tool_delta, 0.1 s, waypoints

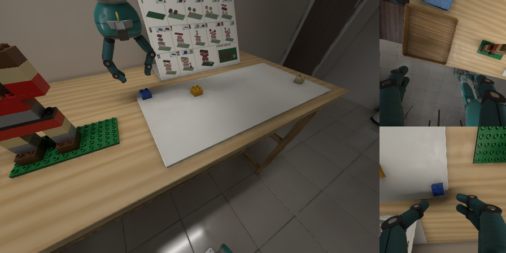R -157 151 361, -5 99 10, -90 0 -44, 52, tips 0 -35 145, 12 34 147, -12 34 146. L -522 -124 -72, 0 100 0, 78 0 63, 126, tips 0 75 145, 12 -74 147, -12 -74 147. Base. Head -39 46. Camera 1000, 0 72 70, 100 0 0

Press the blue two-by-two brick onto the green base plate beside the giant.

R499494524499499491499t500500500i500500500m500500500 L501500499500501500500 B500500500 E501500
